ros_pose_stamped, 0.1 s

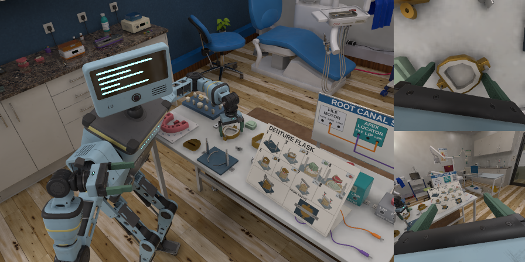R 326 -369 1274, 87 48 -7, 48 -86 13, 110. L 407 422 871, 0 0 -100, -81 -58 0, 110. Base. Camera 844 -921 1969, -35 72 -61, 93 37 -9
right_pose: {position: {x: 0.3256, y: -0.3692, z: 1.2743}, orientation: {x: -0.695, y: -0.229, z: -0.670, w: 0.124}}
right_gripper: {position: 0.1100}
left_pose: {position: {x: 0.4074, y: 0.4217, z: 0.8706}, orientation: {x: 0.890, y: -0.456, z: -0.002, w: 0.001}}
left_gripper: {position: 0.1100}
base: {forward: 0.0000, left: 0.0000, turn_left: 0.000}

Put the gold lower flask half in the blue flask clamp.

right_pose: {position: {x: 0.3256, y: -0.3693, z: 1.2743}, orientation: {x: -0.695, y: -0.229, z: -0.671, w: 0.124}}
left_pose: {position: {x: 0.4071, y: 0.4220, z: 0.8679}, orientation: {x: 0.890, y: -0.456, z: -0.002, w: 0.001}}
base: {forward: -0.0001, left: -0.0001, turn_left: 0.000}
